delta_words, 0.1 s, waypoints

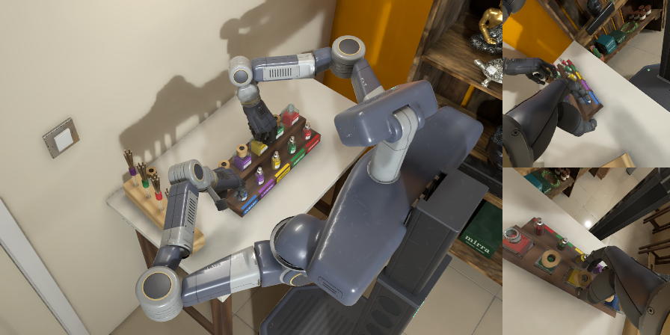R 44 1242 1059, -17 97 15, 75 22 -63, 43, tips 15 18 124, 24 76 125, 6 75 125, -10 40 66, -22 39 59. L -43 1239 809, 0 100 0, -77 0 -64, 41, tips 15 -19 124, 24 -75 125, 6 -75 125, -10 -41 66, -21 -39 60. Base. Camera 1382, 1 80 60, 100 -1 0

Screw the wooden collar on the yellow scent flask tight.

R right 0 cw 1 close 6t500505500i500495500m500495500r500500500l501500500 L up 1 cw 1 open 1t500500500i499501500m500501500r500500500l500500500 B500500500
